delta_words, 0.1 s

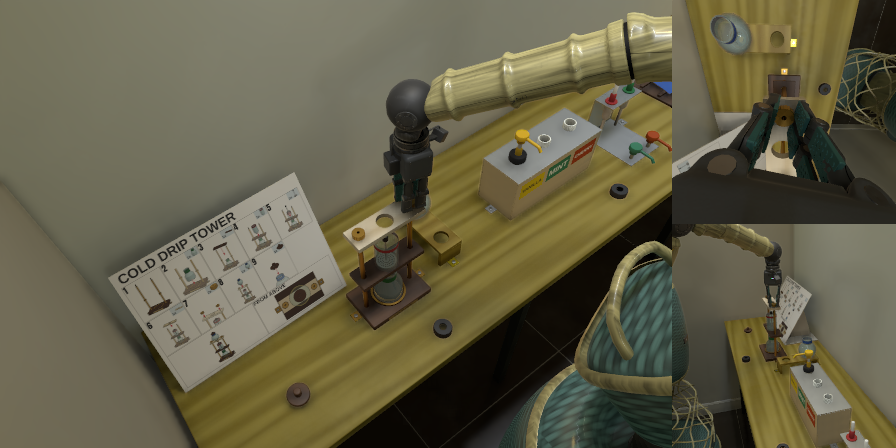R 67 814 723, -1 100 0, 32 0 -95, 22. Camera 1885, -8 77 63, 99 10 0

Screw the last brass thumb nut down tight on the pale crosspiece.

R right 0 tipaway 0 open 21
